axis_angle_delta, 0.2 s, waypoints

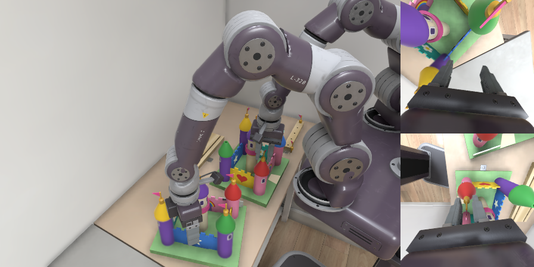R 299 69 180, 1 0 -100, 89 45 1, 26. L 271 420 171, -1 -1 -100, -92 40 1, 64. Base. Camera -78 678 784, 60 -54 -59, -68 -73 -3

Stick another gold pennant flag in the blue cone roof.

right position: 0.0 -0.1 1.8
base: 0.0 0.0 0.0
